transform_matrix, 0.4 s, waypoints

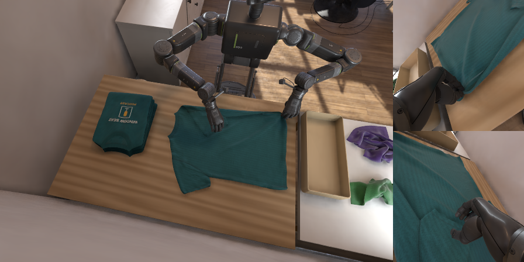R 538 -84 51, 0 0 -100, 77 64 0, 32, tips 15 24 124, 21 71 125, 4 71 125, -13 71 122, -28 73 109. L 384 285 32, -8 1 -100, -99 12 8, 0, tips 14 -42 124, 21 -55 127, 4 -54 126, -13 -47 121, -28 -49 109. Base. Camera 1037 -83 1070, -39 -9 -92, -21 98 -1
right matrix: -0.639 0.770 0.002 0.538 0.770 0.639 -0.001 -0.084 -0.002 0.000 -1.000 0.051; gripper: 0.032; thumb: 0.015 0.024 0.124; index: 0.021 0.071 0.125; middle: 0.004 0.071 0.125; ring: -0.013 0.071 0.122; little: -0.028 0.073 0.109
left matrix: -0.117 -0.990 -0.080 0.384 -0.993 0.116 0.014 0.285 -0.004 0.081 -0.997 0.032; gripper: 0.000; thumb: 0.014 -0.042 0.124; index: 0.021 -0.055 0.127; middle: 0.004 -0.054 0.126; ring: -0.013 -0.047 0.121; little: -0.028 -0.049 0.109
base: 0.000 0.000 0.000

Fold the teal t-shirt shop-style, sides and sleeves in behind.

right matrix: -0.665 0.747 0.001 0.540 0.747 0.665 -0.002 -0.080 -0.002 -0.001 -1.000 0.026; index: 0.022 0.070 0.125; middle: 0.005 0.070 0.125
left matrix: -0.117 -0.990 -0.080 0.384 -0.993 0.116 0.015 0.285 -0.005 0.081 -0.997 0.032; thumb: 0.020 -0.079 0.104; index: 0.019 -0.032 0.116; middle: 0.005 -0.043 0.120
